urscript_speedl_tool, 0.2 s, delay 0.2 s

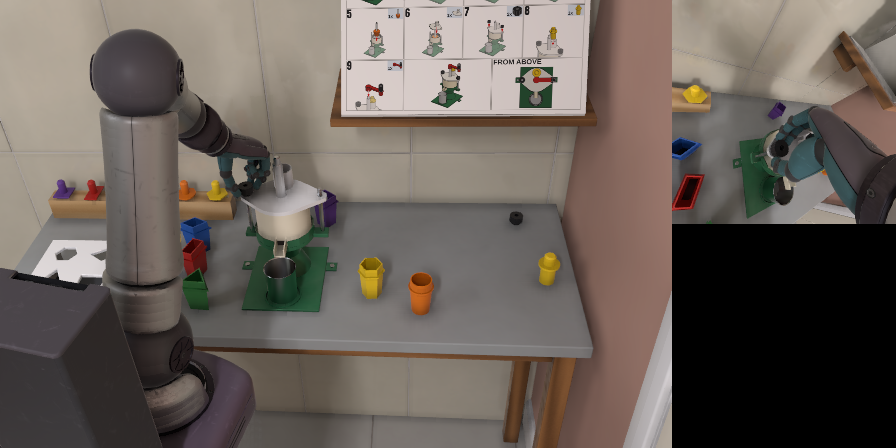R -211 752 1113, 0 100 0, 68 0 73, 26, tips 15 24 124, 24 65 126, 6 65 125, -10 40 66, -21 39 59. Base. Camera 952, -3 61 79, 100 5 0

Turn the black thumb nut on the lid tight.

speedl(in_tool([0.003, -0.004, 0.001, 0.02, -0.01, 2.09]), a=5)
rq_move(237)
set_thumb([0.004, 0.046, -0.010])
set_index([-0.001, -0.023, -0.006])
set_middle([0.000, -0.022, -0.010])
set_ring([0.002, 0.002, -0.012])
set_little([0.003, 0.000, -0.012])
set_base([0.000, 0.000, 0.00])
